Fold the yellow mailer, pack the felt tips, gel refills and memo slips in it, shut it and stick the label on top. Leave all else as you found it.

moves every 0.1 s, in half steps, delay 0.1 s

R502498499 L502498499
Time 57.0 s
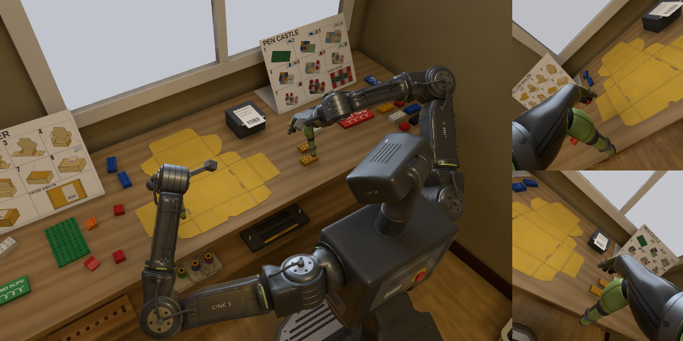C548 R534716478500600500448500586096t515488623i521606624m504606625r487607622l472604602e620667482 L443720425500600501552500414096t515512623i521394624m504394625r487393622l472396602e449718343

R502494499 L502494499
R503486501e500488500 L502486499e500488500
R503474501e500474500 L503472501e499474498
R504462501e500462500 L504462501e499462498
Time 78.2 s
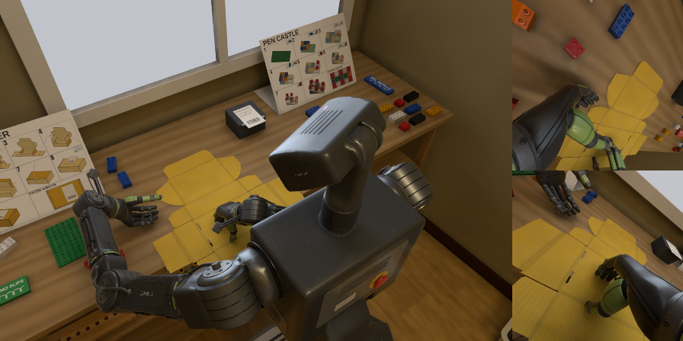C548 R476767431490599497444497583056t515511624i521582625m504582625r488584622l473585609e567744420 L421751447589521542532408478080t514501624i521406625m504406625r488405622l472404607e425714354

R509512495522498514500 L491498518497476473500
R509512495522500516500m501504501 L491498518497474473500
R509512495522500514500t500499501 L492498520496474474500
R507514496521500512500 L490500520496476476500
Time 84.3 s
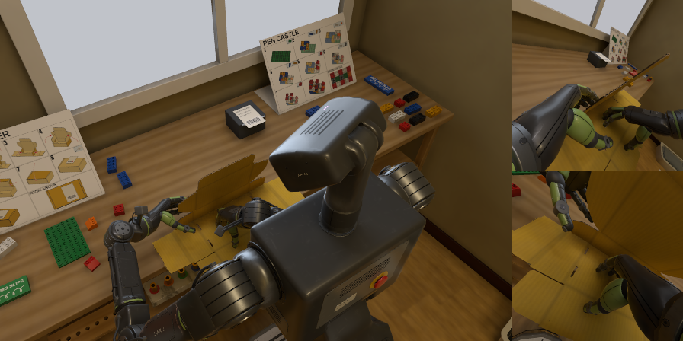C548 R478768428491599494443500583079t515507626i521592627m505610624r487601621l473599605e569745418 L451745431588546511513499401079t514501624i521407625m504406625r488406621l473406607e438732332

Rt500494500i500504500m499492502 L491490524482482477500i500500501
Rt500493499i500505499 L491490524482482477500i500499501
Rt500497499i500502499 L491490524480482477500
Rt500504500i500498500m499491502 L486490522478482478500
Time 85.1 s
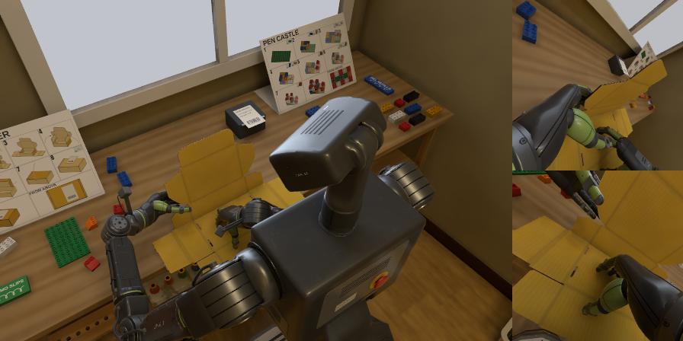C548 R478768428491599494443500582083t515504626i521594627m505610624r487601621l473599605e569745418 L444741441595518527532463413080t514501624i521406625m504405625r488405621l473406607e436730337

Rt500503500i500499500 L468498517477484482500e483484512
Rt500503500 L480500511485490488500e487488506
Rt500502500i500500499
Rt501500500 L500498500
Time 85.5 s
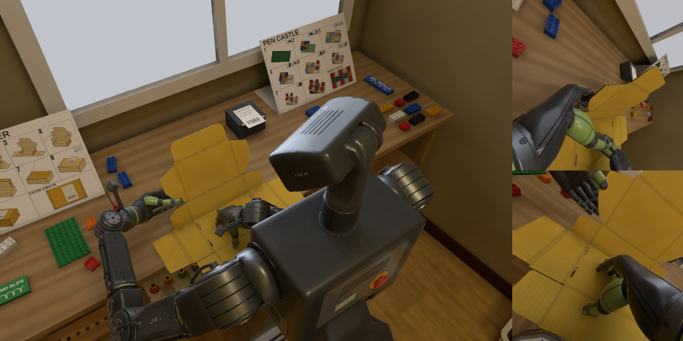C548 R478768428491599494443500582084t515503626i521594627m505610623r487601621l473599605e569745418 L438740445594510534534446423080t514501624i521405625m504405625r488405621l473405607e433727339

Rt500498500i500502500m499492502
Rt500495499i500503500 L498498501500498500500
Rt500494499i500503500m499493502 L476506504491494492500
L450512502483490487500
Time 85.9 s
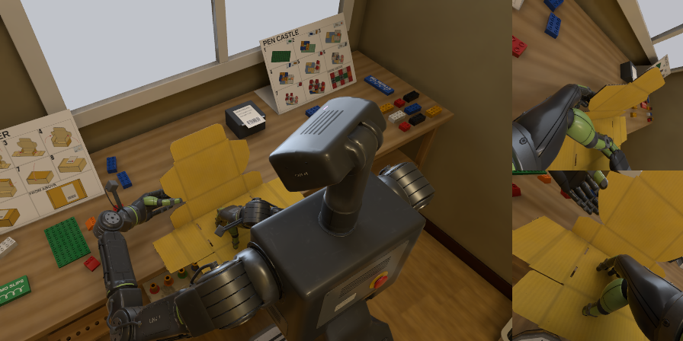C548 R478768428491599494443500582086t515502626i521596626m505610623r487601621l473599605e569745418 L438740445593510534534446423080t514501624i521405625m504405625r488405621l473405607e433727339

L432510485486492490500
L427504465
Rt500501500 L453500472
Ri500499500m499492502 L486498490
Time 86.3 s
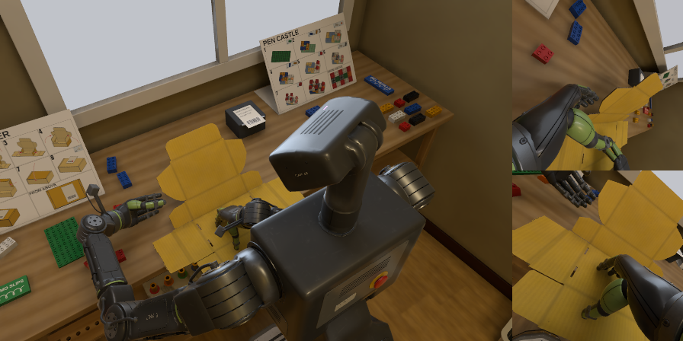C548 R478768428491599494443499582091t515498625i521598626m505610623r487601621l473599605e569745418 L424742441592507538534437430080t514501624i521405625m504406625r488405621l473405607e430724341

hold
hold
Ri500501500
Rt500499500m499493502
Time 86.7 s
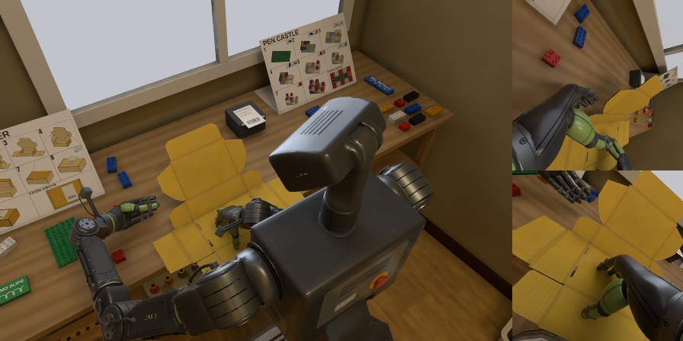C548 R478768428491599494443499582091t515498625i521598626m505610623r488601621l473599605e569745418 L422742440592507538534437430080t514501624i521405625m504406625r488405621l473405607e429723341

Rt500498500 L502500499
hold
Rt500501500
Rt500504501i500498500m499492503 L504498501
Rt500506501i500497500
R508512497t500504501 L506500498501500502500t501494500i500507500m500506500r500507500l500506502
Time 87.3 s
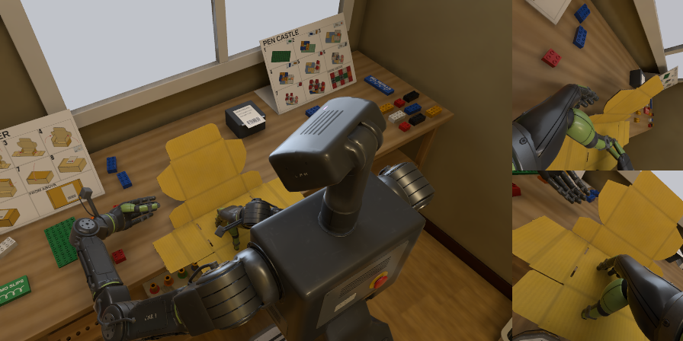C548 R478768428491599494443499582091t515498625i521598626m505610623r488601621l473599605e569745418 L422743440592507538534437430080t514501624i521405625m504406625r488405621l473405607e429723341

R508498497t500503500m499491502 L521502487508502512500t501488500i500513500m500512500r500513500l500512502
R508484499494498494500t500508500i500496500m499490502r500495500l500498501 L538506475518502523500t500488500i500513500m500512500r500512500l500513501
R508484506497484497500t501522500i500489501m499487502 L549506465523502530500t500489500i500511500m500511500r500510500
R507488515502470499500t502537496i499480501m500487501r500495500l500498501e518486540 L552504461523504530500t500496500i500505500m500505500r500505500
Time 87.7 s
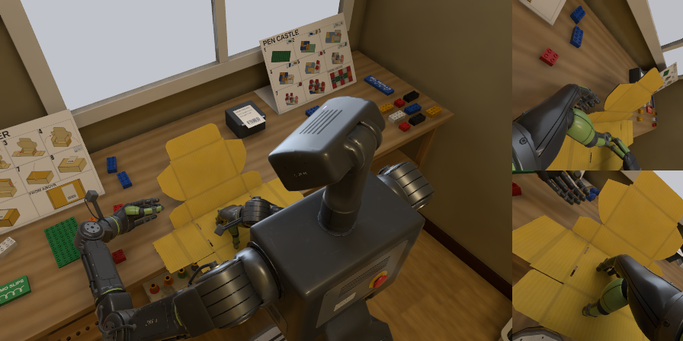C548 R478767428493599493443502582080t515504626i521594626m504603625r487600622l473598606e568745419 L426744438592513538538445426059t515491624i521417625m504416625r488417621l473418610e431726335

R506494519504464499500t502536492i499480499m500487500r500495500l500497501 L552504461523504530500t500497500i500503500m500504500r500504500
R504496520504462501500t499487498i500501498m500493499r500490500l500491503 L552504461523504530500t500502500i499500500m500501500
R504496520503462501500t498480501i501503498r500487500l500488502 L552504460523502530500t500494500i500504500m500502500
R504494520504462501500t498476503i501506500m500492500l499493501 L552502460524502528500t500497500i500501500m500501500
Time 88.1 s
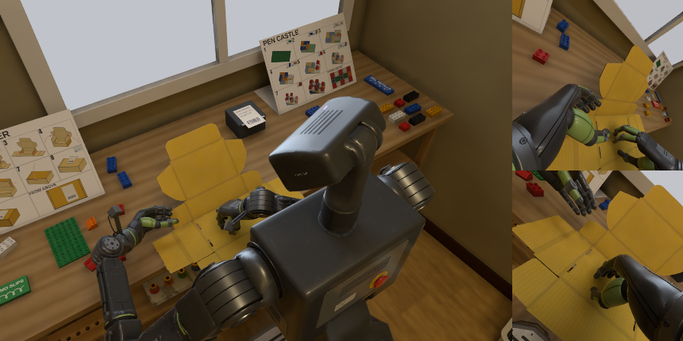C548 R479765431495600494425501566031t517536622i520575626m504589625r488592621l473593608e573742427 L437746429588528539547468418049t515486624i521422625m504422625r488422621l473420609e437730320

R504496513503474501500i500501500l500496500 L537502471517502520500t500492499i500503500m500503499
Rt500496500i500501500m500494500 Lt500501500i500499500m500500499
R502500499500498500500 Lm500499500
L503498501
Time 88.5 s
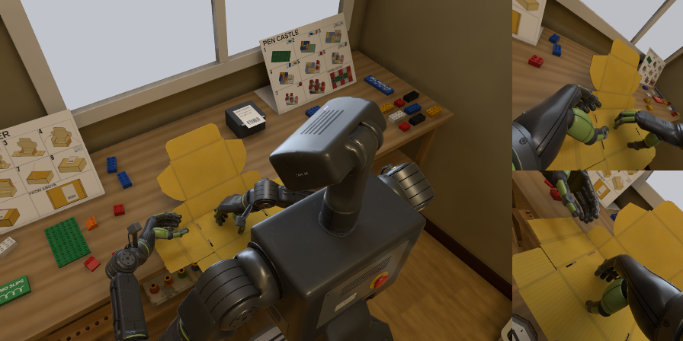C548 R480765434496600494414499550054t515512625i521581625m504582625r488582621l472584609e576739433 L444747424583536542550485415041t515480624i521425625m504424625r488423621l473420609e442731311

Lt500501500
hold
R505496503501492502500 L512498492504500507500
R505494509503480501500 L527502478512502517500
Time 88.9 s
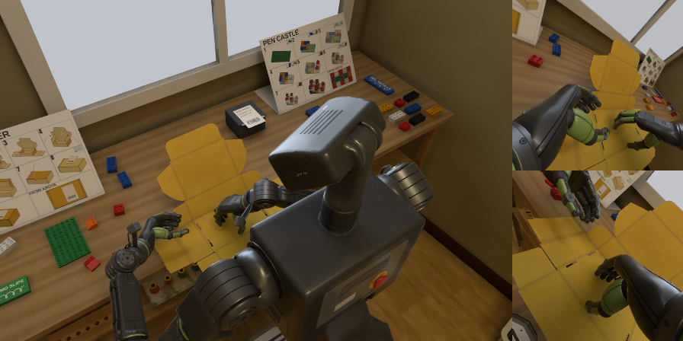C548 R480765434496600495413499550054t515512624i521581625m504581625r488582621l473584609e576739433 L444747424583535542550485414045t515483624i521424625m504423625r488423621l473420609e442731311

R507494515504470501500 L541504465518504523500
R506496517504464501500 L549504463522504527500
R506496517504462501500 L551506462523502530500
R504496518505462503500 L551506464523502530500
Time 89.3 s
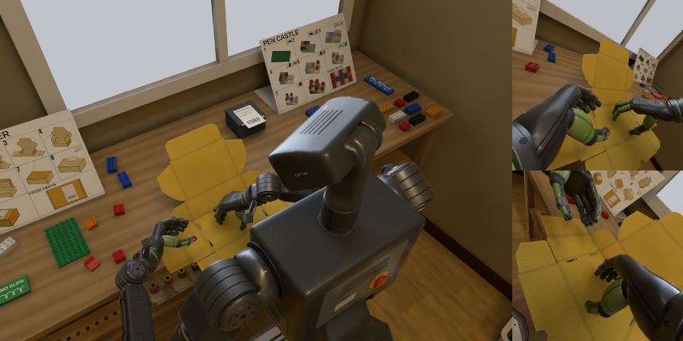C548 R480765437497600497405498532054t515512624i521581625m504581625r488582621l473584609e579735439 L451749418578543545549503413045t515483624i521424625m504423625r488423621l473420609e448732303

R504496518505462503500 L549506465523504530500
R506496517504462501500 L548508467525504530500
R506496519504462501500 L546510468524502528500
R504496520504462501500 L543512471522502528500
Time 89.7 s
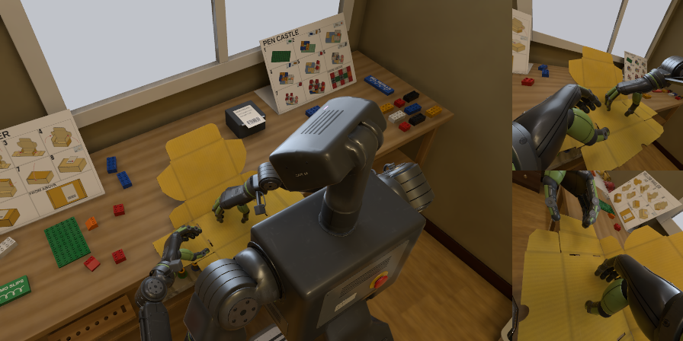C548 R481764440497600500400497503054t515512624i521581625m504581625r488582621l473584609e581729446 L461751410568552552544529415045t515483624i521424625m504423625r488423621l473420609e461734293

R504496520504462501500 L542514473523502530500
R504496518504462501500 L542516475523504530500
R504496518504462501500 L541516478523504530500
R504496518504462501500 L538518481523502530500
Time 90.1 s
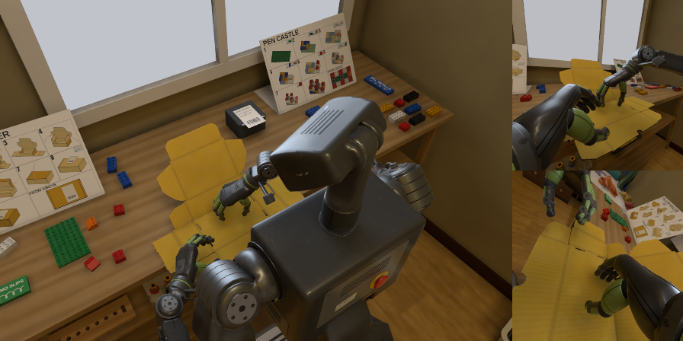C548 R482764445496600502403497475054t515512624i521581625m504581625r488582621l473584609e581724452 L469755405557556561534551421045t515483624i521424625m504423625r488423621l473420609e477735288

R504498518504462501500 L535522484523502530500
R504498518505462503500 L534524487523504530500
R503504514504470501500 L530526490525504530500e552504512
R503518508 L527528493525502530500e532502506
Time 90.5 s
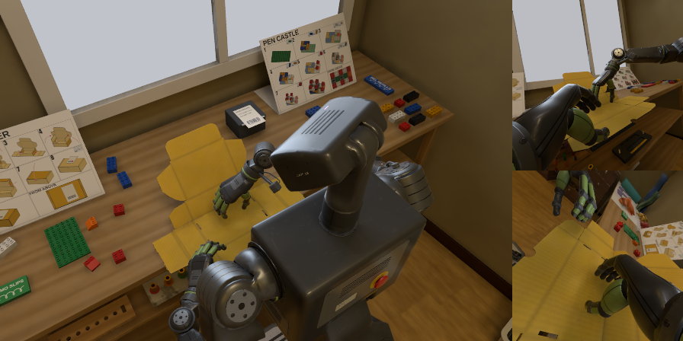C548 R482763449495600504414498449054t515512624i521581625m504581625r488582621l473584609e578719455 L476759401545556569519570431045t515483624i521424625m504423625r488423621l473420609e493737289

R501528502500496500500 L526530496523502530500e511502503
R499532498 L525532498523502530500e499504504
R499528498 L522536503523502530500e493506511
R504532499 L517538507523502530500e487510517
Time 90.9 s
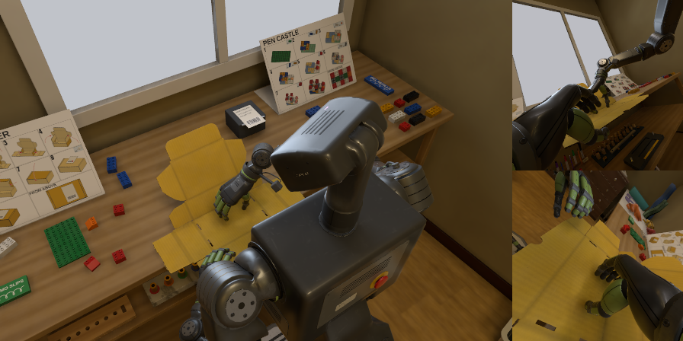C548 R482768450494600505418498443056t515511624i521581625m504581625r488582621l473584609e577720454 L481766401534552579501583445045t515483624i521424625m504423625r488423621l473420609e497737290

R504534501t500503500 L503528522516502524500e478516524
Rt500504501 L480510542508502512500e468522532
Rt501505501 L471496546
Rt501506501
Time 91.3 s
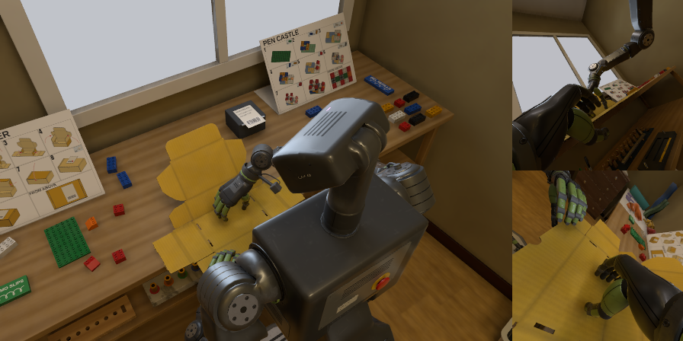C548 R482768449494600506418499443057t515509624i521581625m504581625r488582621l473584609e576720454 L482771405526546585486589456045t515483624i521424625m504423625r488423621l473420609e493741295

R507534502
Rt500507501 L499500503
Rt500508501i499501501
Le511502503
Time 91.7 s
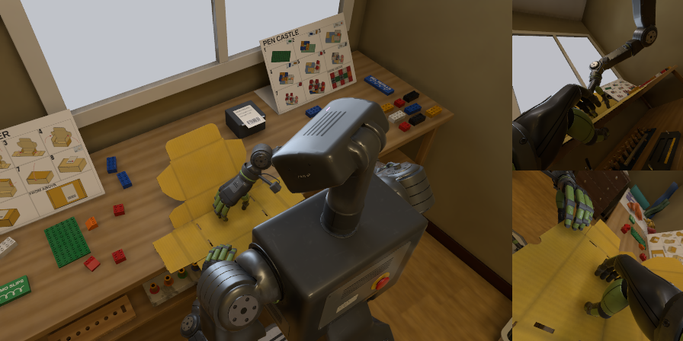C548 R482768449495600506418499443057t515509624i521581625m504581625r488582621l473584609e576720454 L480770408527547584486588456045t515483624i521424625m504423625r488423621l473420609e491742297

Le530504513
Rt500509500 Le545506521
Le549506526
Ri500501500 Le539504523
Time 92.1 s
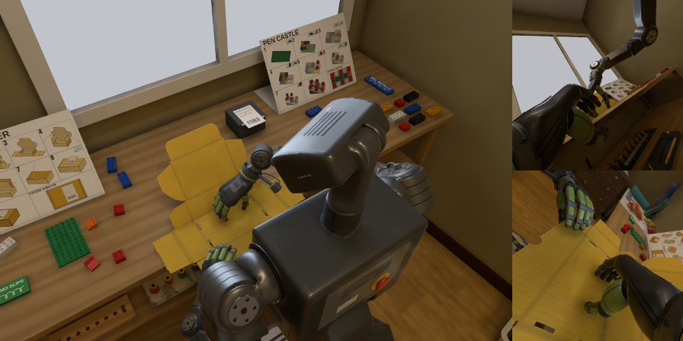C548 R482768449495600506418499443056t515510625i521581626m504581625r488582621l473584609e576720454 L480770408526547584486589456045t515483624i521424625m504423625r488423621l473420609e497743300

Rt501509500 L497500503
Rt501509500
hold
Rt500509500
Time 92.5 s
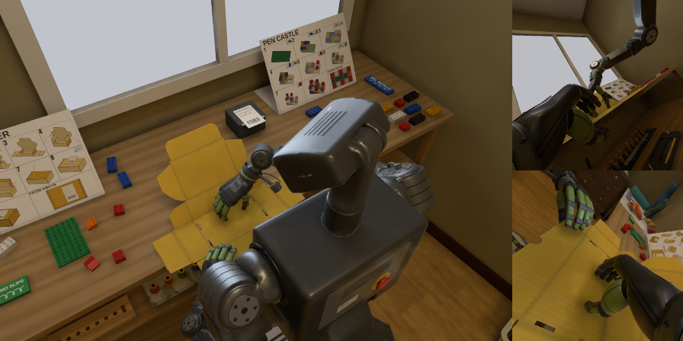C548 R482768450495600506418499443056t515511625i521582626m504581625r488582621l473584609e576720454 L480770408527547584486588456045t515483624i521424625m504423625r488423621l473420609e501743303

Rt500510500i499500500
L499494503498500501500
Ri499499499 L500476506494500500500e486494477
L499462511485502501500e460488461
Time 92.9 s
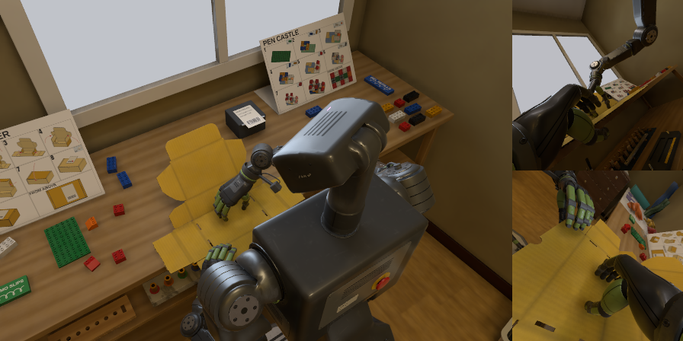C548 R482768450495600506418499443056t515511625i521582626m504581625r488582621l473584609e576720454 L480769408526548584486588455045t515483624i521424625m504423625r488423621l473420609e501743303

Rt501511500 L498458513475504500500e432484453
Ri500499500 L497456518470504497500e415484459
L493456523469502496500e403486475
L491458528471502495500t500496500i500501500r500505500l499506500e399486494
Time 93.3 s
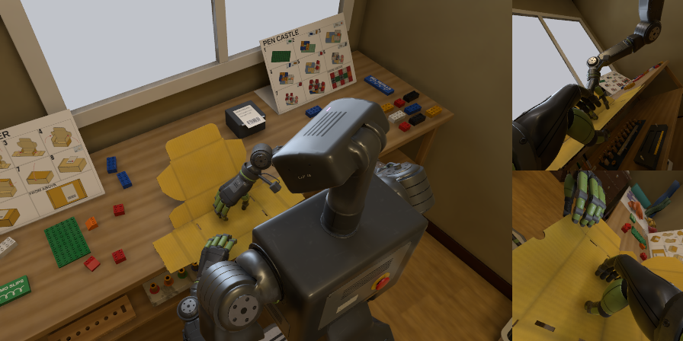C548 R482768450496600507418500443055t515511625i520581625m504581625r488582621l473584609e576720455 L480761411529562573485578439049t516487624i521424625m504423625r488423621l473420609e488740294

Rt500511499 L488464534475500496500t500487499i500505500m500503500
Ri501499501 L486470534477500495500t501477497i500510499m500505499
Rt500512499 L484478535482498496500t502465492i499515497m500508498r500502500
L484484535484498495500t502468491i499512497m500507498
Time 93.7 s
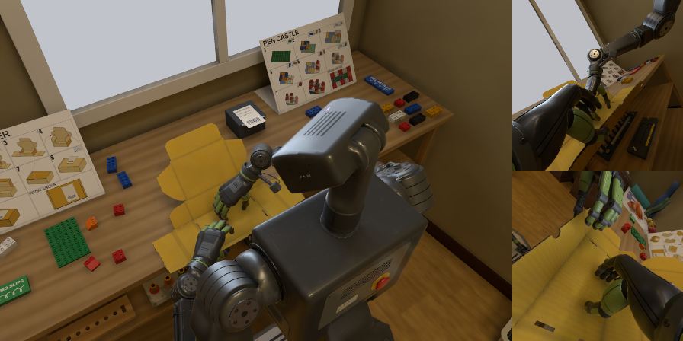C548 R482768450495600506418500443055t515511624i521581625m504581625r488582621l473584609e576720454 L478755416531574560486566426036t517479624i521431625m504427625r488428621l472426609e469738296

L484490535484496495500t500479493i500506498m500503499
L482496535484496497500t499490497i500505499m500507500r500507500l500507500
Rt499513499 L482502535486494496500t497504502i500500501m500504500r500508500l500509500
L482508534488494496500t497504502
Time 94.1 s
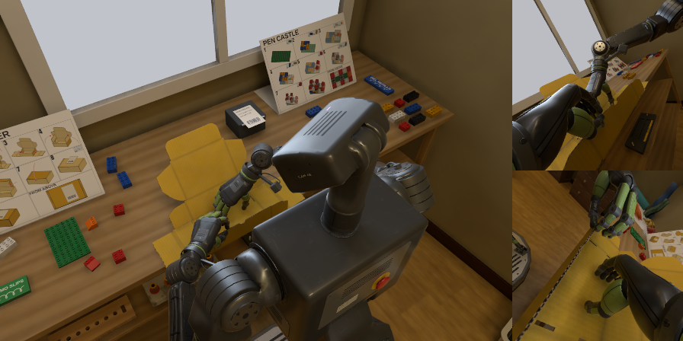C548 R482768450495600506418499443055t516511624i521582625m504581625r488582621l473584609e576720454 L475753423532579553490558419005t519457619i520441622m504434624r488432622l472430609e465741304

Rt499513500 L484516533491494497500t496515505i501492503m500498502r500499500l500499500
L484522533491494497500t496517505
L482526534491494497500t495517505
L482524529492494496500t495511502
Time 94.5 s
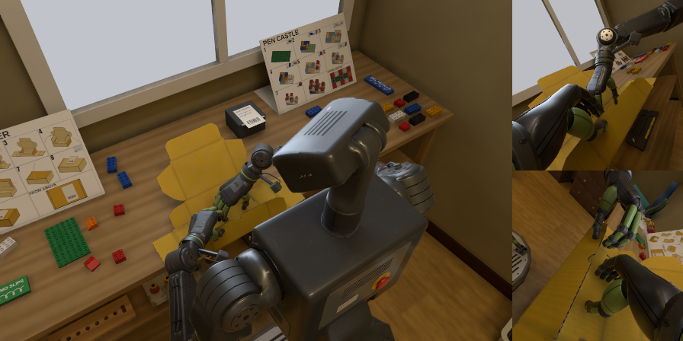C548 R482768450495600506417499444055t515512624i521582626m504581625r488582621l473584609e576720454 L472755429532581548495552415023t518471624i521434625m504433625r488433622l472431609e465744312

L489516516t494507501
L499504498501500502500t494506500i500499500m500499500r500499500l500499500
L514490478508506504500
L524480465512510504500t494507500i500497500m500497500r500497500l500497500
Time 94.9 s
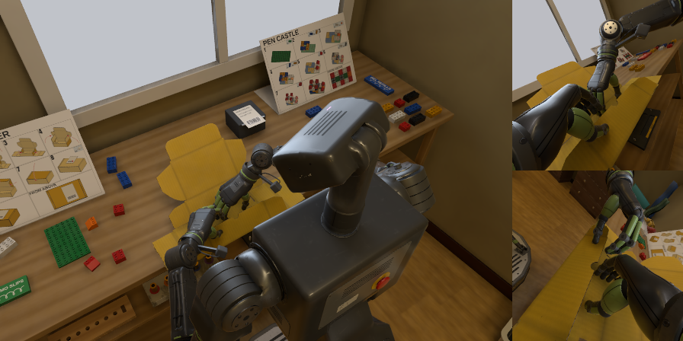C548 R482768450495600506417499444055t515512625i521582626m504581625r488582621l473584609e576720454 L471756430532582548497551414030t516478625i521433625m504433625r488432622l472431609e466745316

Rt498513499i500498500 L524484465512508504500
L522492472511506503500t497505499i500495500m500496500r500496500l500495500
L522502472511506503500t498502499m500497500r500497500e512490460
R504532499i501498500 L523508469513504502500t499503499i500495500m500495500r500495500l500495500
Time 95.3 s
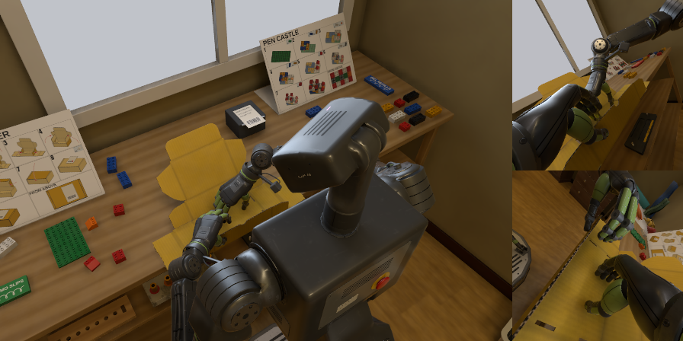C548 R482768450495600506417500444055t515512624i521582625m504581625r488582621l473584609e576720454 L477753423532578553490559420041t512484625i521429625m504429625r488429622l472426609e466742307

R505528503 L525512466516504503500t501499499
R505524503 L522512472514504504500t503497500
Ri501497500 L512508485t503496500
R503522501
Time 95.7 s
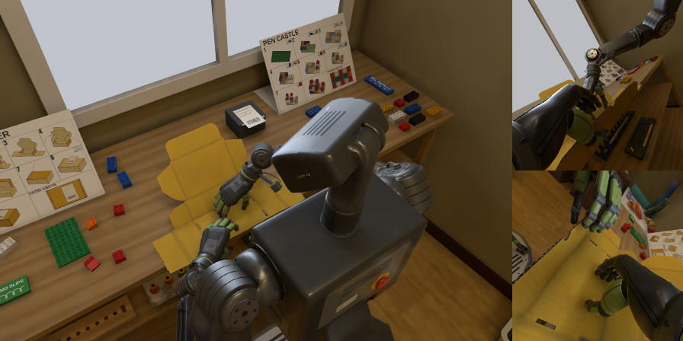C548 R482768450495600506417500444054t515514624i521583625m504581625r488582621l473584609e576720455 L482755417531574560487566426043t513483624i521425625m504425626r488425622l472423609e468739297

Ri500496500 L499500503
hold
Rt498510499
hold
Rt497510499 L495502504
Rt497509500
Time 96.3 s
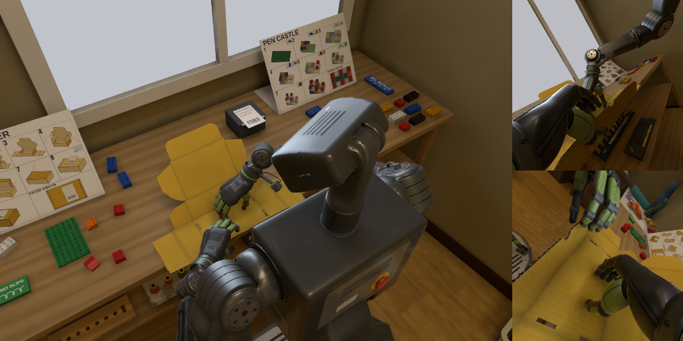C548 R483768450495600506418499443052t516514624i522581625m504581625r488582621l473584609e576720455 L482755417531574560487566426042t514482624i521425625m504425626r488424622l472423609e468738296

hold
Ri499497500
Rt497508499
Ri499499500 Lt501498500i500502500m500503500r500502500l500503500
Rt497507499 L491492499497492492500t501488500i500512500m500512500r500512500l500513500
Ri500501500 L483484493494482483500m500512500
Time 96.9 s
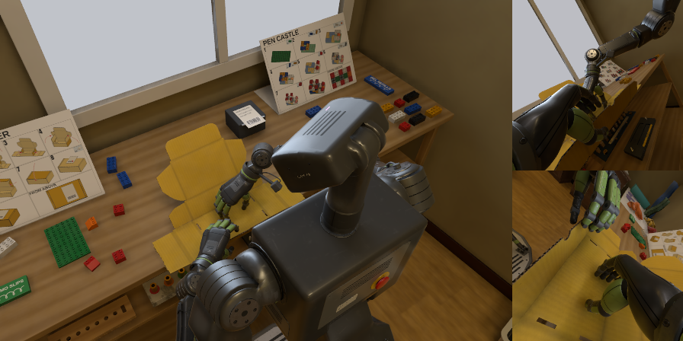C548 R483768450495600506418499443051t515514624i521579625m504581625r488582621l473584609e576720455 L481756417531574560487566426041t515481624i521425625m504425625r488425622l472423609e467738296

Rt497507500 L477480487491478478500t500490500i500507500m500506500r500505500l500505500
Rt497506500 L473478482490476476500t500497500i500504500m500504500r500504500l500503500
Ri500502500 L467478477490476476500t500501500i500501500m500501500
L461482473491476478500t500494498i499505499m500504499
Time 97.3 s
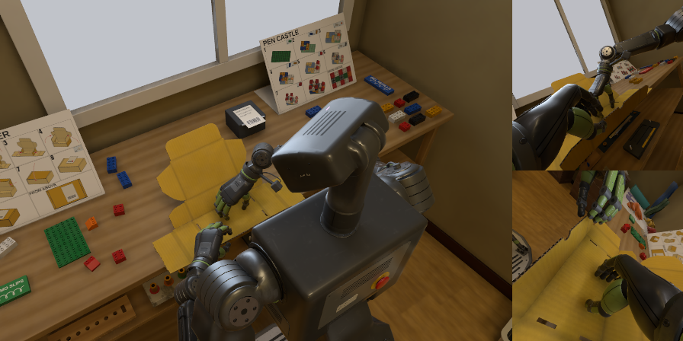C548 R483768450495600506418499443051t515514624i521579625m504581625r488582621l473584609e576720455 L477752414533572561508562422018t515469624i521436625m504436626r488435622l472434609e474738292

Rt497505500 L459486472491476478500t500499500i500501500m500501500
Ri500502500 L457490472491476478500t500493498i500504499m500503499
Ri500503500 L457494472491476478500t500501501i500499500m500499500
Rt497504500 L454500471489476478500
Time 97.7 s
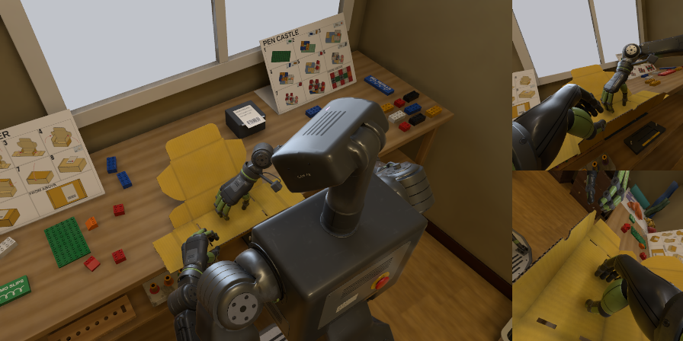C548 R483768450495600506418499443052t515514624i521580625m504581625r488582621l473584609e576720455 L469748407534571562532553422013t515467624i521439625m504439625r488438622l472436609e482736287

L456510475488476477500e539498496
L457518478489476478500e539504504
Rt497504500i501501500 L461528485489476478500t500501500e537506509
Rt497503500 L465538491489476478500e535510516
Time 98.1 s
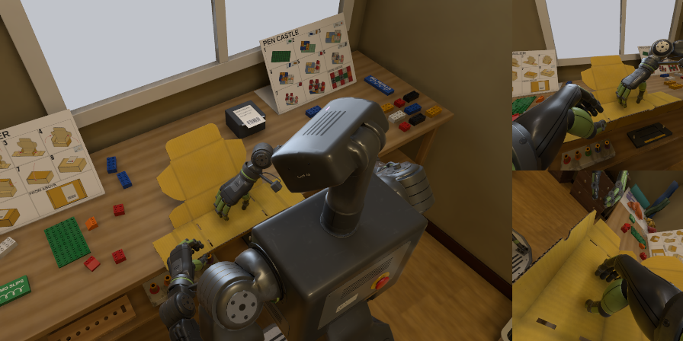C548 R483768450495600506418500443053t515514624i521582625m504581625r488582621l473584609e576720455 L460750400535570563554540426015t515468624i521439625m504438625r488438622l472436609e489735286

L468552500489476478500e534514525
L475562508487476479500e519514525
L499546523491484484500e507512521
Rt496503500 L525518538e503512520
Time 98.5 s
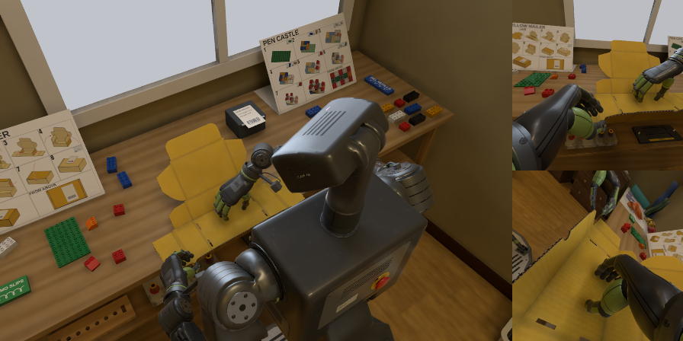C548 R482768450495600506418500443053t515513624i521582625m504581625r488582621l473584609e576720455 L453760400535569563572524434015t515468624i521439625m504438625r488438622l472436609e495738290

Rt496503500 L518494553497498497500e483520531
L491482560492500494500e452528546
Rt496502500i499500500 L479480564486500496500e449532568
L489482567479498501500e455532580
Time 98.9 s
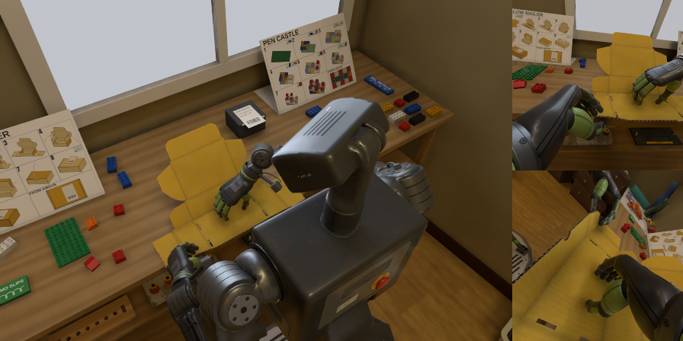C548 R483768450495600506418499443053t515513624i522582625m504581625r488582621l473584609e576720455 L456761409537570562575518436016t515469624i521439625m504438625r488438622l472436609e490742297

L504484562476506504500t501498500e450526578
Ri500500501 L515488552477516508500t501497500e443516570
L522494541478524509500e448508559
L527498535481526513500e454504553
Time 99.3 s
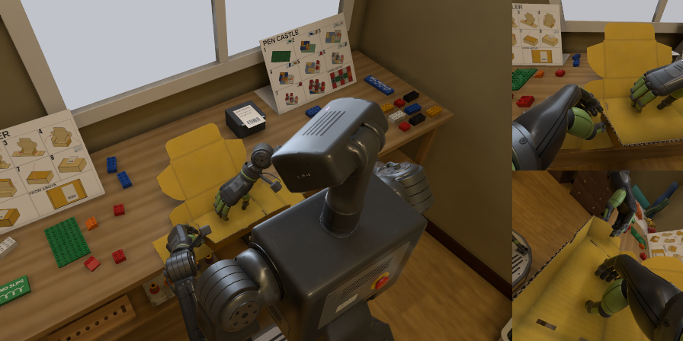C548 R482768450495600506418499443054t515513624i521582625m504581625r488582621l473584609e576720455 L456758421538579548571509430017t514470625i521439625m504438625r488438622l472436609e479747313

L536502532482522516500t502498499e472502549
Rt497503501 L546508529482516521500
L556512517487510517500e501502523
Ri500501500 L561518501e506500494
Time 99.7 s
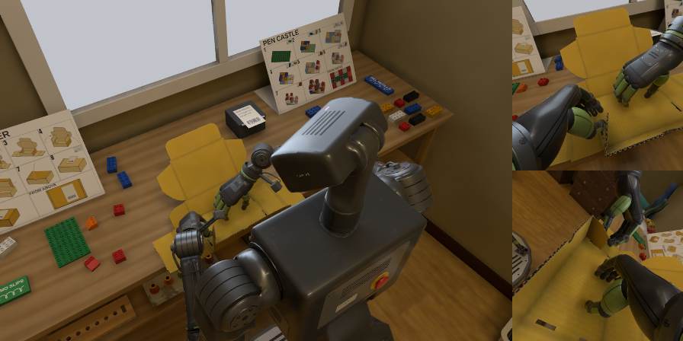C548 R482768450495600505418499443054t515512624i521581626m504581625r488582621l473584609e576720454 L463759427534589530558505419013t515466624i521439625m504438625r488438622l472436609e473748324

L547514495499500503500t501501501e510502486
Rt496502500i500500499 Lt501502501e506502494
L495478504
L478442509t500503500
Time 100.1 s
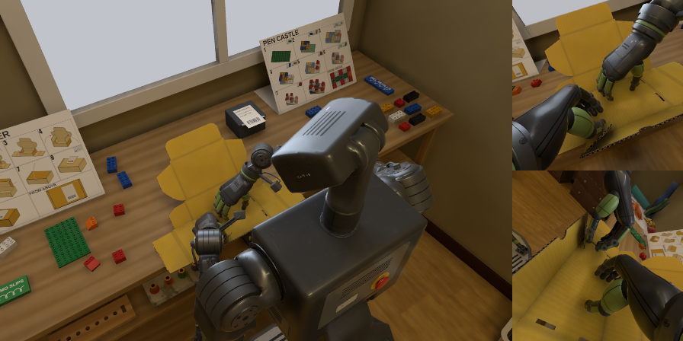C548 R482768450495600506418499443053t515513625i521582626m504581625r488582621l473584609e576720455 L473761427530591527556506418013t516466624i521439625m504438625r488438622l472436609e475748323

Rt497501499 L470422510
L464420506
L448448509499500496500t499500500
L427488514502500493500
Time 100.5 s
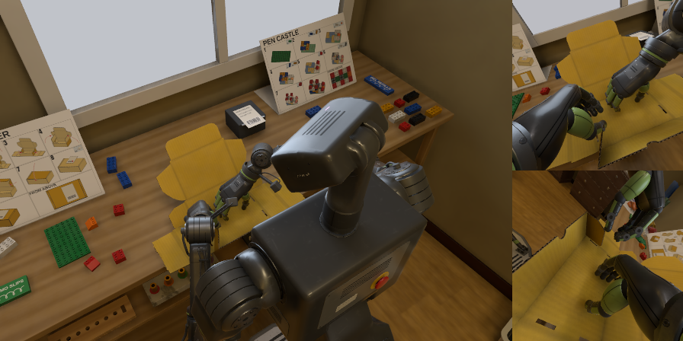C548 R482768450496600506418500443054t515513624i521581625m504581625r488582621l473584609e576720455 L467747428530591527556506418016t516469624i521439625m504438625r488438622l472436609e468748331

L411514511504500492500
Rt497501501i500500501 L408518501504500492500
L408522497503500491500
L410528496503500491500
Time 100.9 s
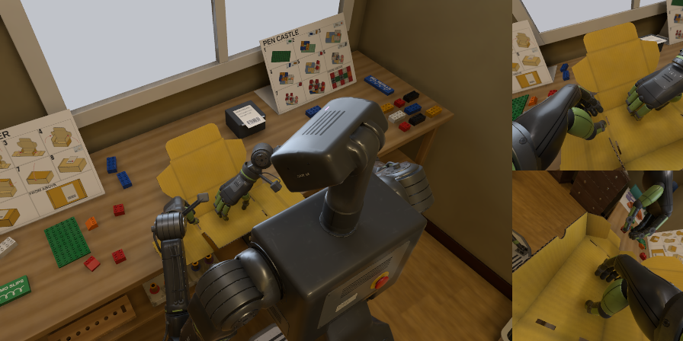C548 R482768450495600505418499443054t515512624i521581625m504581625r488582621l473584609e576720455 L450747430535589529556504418015t515468624i521439625m504438625r488438622l472436609e459745331

L418538506501500491500
L427550522500500494500
L441558537500500494500
L457562548
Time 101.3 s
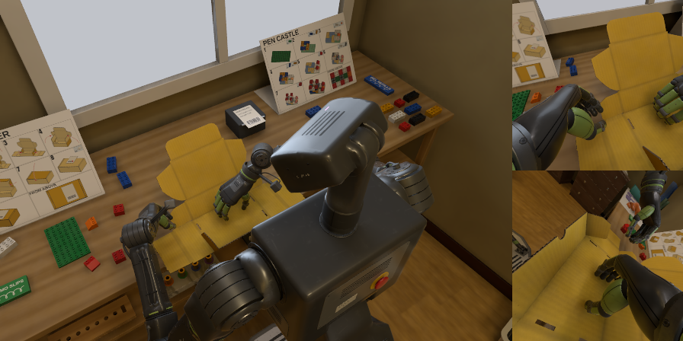C548 R482768450495600505418499443054t515512624i521580626m504581625r488582621l473584609e576720455 L433755431542586530556501417015t515468624i521439625m504438625r488438622l472436609e453742331

L492544547499498498500
Ri500502499 L533514535
L553484508
L552466479499496503500
